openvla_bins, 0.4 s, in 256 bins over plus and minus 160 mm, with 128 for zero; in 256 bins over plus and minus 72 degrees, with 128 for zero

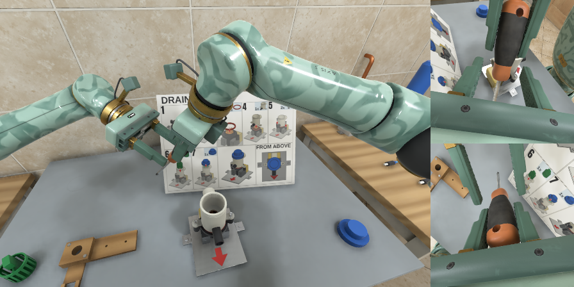R -67 13 385, -43 57 70, 40 -58 71, 33. L -101 16 405, 82 58 2, -39 57 -72, 54. Base. Head 8 39. Camera 486, 0 -78 -63

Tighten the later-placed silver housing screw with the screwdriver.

128 128 128 128 128 128 0 132 131 128 128 128 128 125 128 128 128 128 128
